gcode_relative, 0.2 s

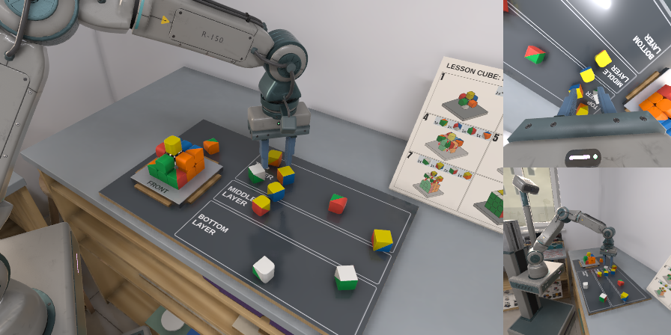R 602 99 882, 1 0 -100, -98 22 -1, 38. Camera 325 -405 1351, 31 70 -65, 92 -40 1

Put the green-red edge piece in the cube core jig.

G91 G1 X35.0 Y-46.7 Z-7.7 A0.0 B0.3 C-14.1 S38.5
